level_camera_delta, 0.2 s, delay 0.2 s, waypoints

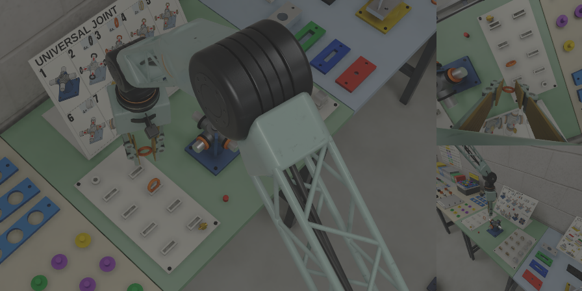R -132 1278 744, 0 100 0, -96 0 -28, 35. Base. Camera 1359, 3 86 51, 100 -3 0

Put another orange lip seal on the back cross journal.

R510493524500543500491 B500500500
